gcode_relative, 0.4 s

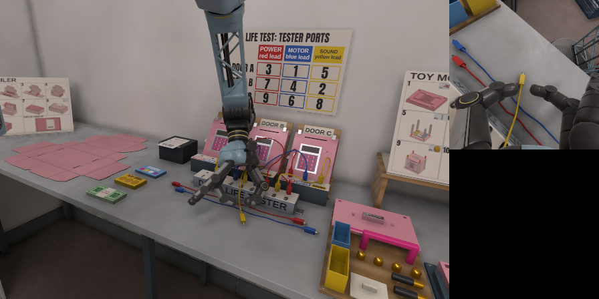R 589 358 38, -12 -62 -77, -99 4 12, 20, tips 0 -23 158, 30 125 157, 0 21 160, -30 124 157. Base. Camera 375 -188 402, 27 90 -34, 96 -27 5

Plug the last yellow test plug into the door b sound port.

G91 G1 X-0.4 Y-16.2 Z-21.3 A0.5 B-0.3 C2.5 S20.4
